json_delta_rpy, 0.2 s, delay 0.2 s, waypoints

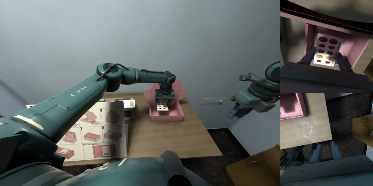R 447 -296 243, 0 1 -100, 35 -94 -1, 29. L 555 -3 100, -1 0 -100, 26 -97 0, 69. Base. Camera 111 23 570, 73 21 -65, 28 -96 0

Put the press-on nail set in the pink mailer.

{"right": {"position": {"x": 0.0, "y": 0.1, "z": -0.5}}, "left": {"position": {"x": 4.6, "y": 2.3, "z": -55.0}, "rotation": {"roll": -0.1, "pitch": -0.3, "yaw": -0.3}, "grip": 0.60}, "base": {"forward": 0.1, "left": 0.1, "turn_left": 0.0}}
